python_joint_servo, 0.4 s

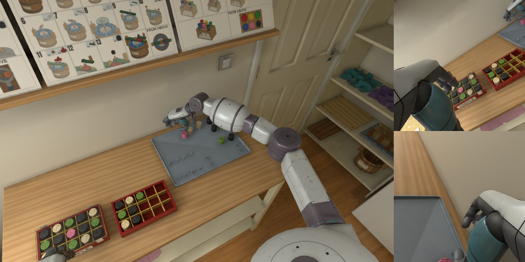R joints 124 25 -91 54 104 -51 -21, 1018 -98 52, 3 4 -100, 71 71 5, 28, tips 24 25 134, 25 92 135, 9 54 93. L joints 98 115 -28 133 108 -76 30, 426 450 331, 0 -1 -100, -100 -1 0, 119, tips 21 14 152, 30 -130 154, 6 -130 154. Torso joints 324. Base. Camera 199 222 1024, 58 -32 -75, -47 -88 1
right.servo_j([2.162, 0.440, -1.592, 0.939, 1.819, -0.892, -0.370])
right.gripper.move(0.028)
right.move_thumb(0.024, 0.025, 0.134)
right.move_index(0.025, 0.092, 0.135)
right.move_middle(0.009, 0.054, 0.093)
left.servo_j([1.713, 2.003, -0.483, 2.314, 1.882, -1.332, 0.520])
left.gripper.move(0.119)
left.move_thumb(0.021, 0.014, 0.152)
left.move_index(0.030, -0.130, 0.154)
left.move_middle(0.006, -0.130, 0.154)
torso.move(0.324)
base.move(0.000, 0.000, 0.000)

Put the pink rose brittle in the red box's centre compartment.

right.servo_j([2.201, 0.536, -1.631, 1.090, 1.812, -0.876, -0.304])
right.move_middle(0.009, 0.054, 0.092)
left.servo_j([1.710, 2.000, -0.477, 2.312, 1.882, -1.335, 0.521])
torso.move(0.323)
